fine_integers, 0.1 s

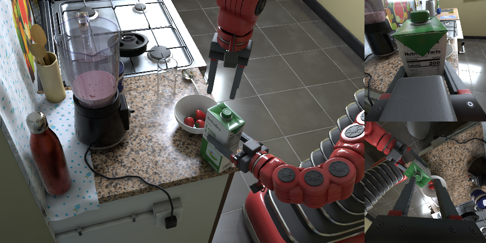R 644 27 301, 0 -1 -100, 84 -54 0, 42. L 608 11 117, 31 -93 -21, -95 -32 0, 59. Camera 948 553 846, -25 -62 -74, -95 30 7
64363,2696,30123,27494,15093,-47,4200,60785,1105,11709,16225,-11643,13057,5924

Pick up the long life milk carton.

64371,2753,29605,27487,15096,-37,4200,61447,1415,12836,16465,-11348,13386,4915
